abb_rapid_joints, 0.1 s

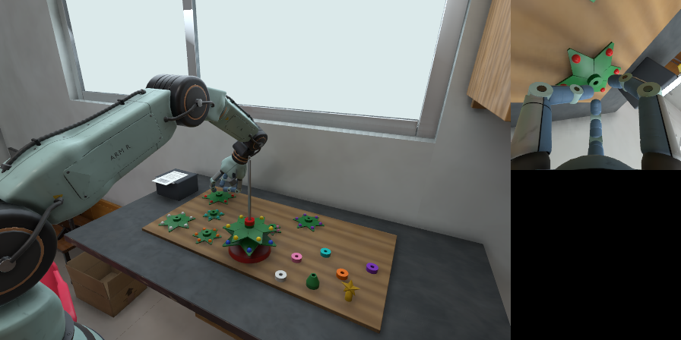R joints -9 55 58 33 65 -109, 607 232 50, -11 50 -86, -18 84 51, 30, tips 0 -12 132, 25 14 146, -25 14 147. Torso joints 278. Base. Camera -35 -435 482, 73 58 -36, 62 -78 0
MoveAbsJ [-9.2,55.3,57.9,33.0,64.9,-108.7], vmax, fine, tool0;
g_MoveTo 29.9;
Set_thumb [0.0,-11.9,132.4];
Set_index [24.8,14.0,146.5];
Set_middle [-24.7,14.2,146.5];
Set_torso [277.7];
Set_base [0.0,0.0,0.0];

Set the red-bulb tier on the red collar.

MoveAbsJ [-9.2,56.5,58.0,33.3,63.8,-109.4], vmax, fine, tool0;
g_MoveTo 30.0;
Set_thumb [0.0,-12.0,132.4];
Set_index [24.7,14.7,147.2];
Set_middle [-24.8,14.3,146.4];
Set_base [-0.2,0.1,0.0];
